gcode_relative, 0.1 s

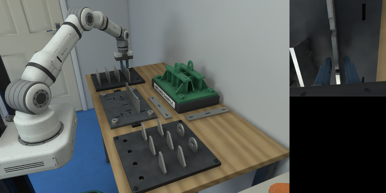R 464 556 46, 0 0 -100, 99 14 0, 23. Base. Camera 337 -709 527, 17 86 -48, 98 -22 -3

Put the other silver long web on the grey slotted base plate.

G91 G1 X0.1 Y0.0 Z-0.4 A0.0 B0.0 C0.0 S0.0
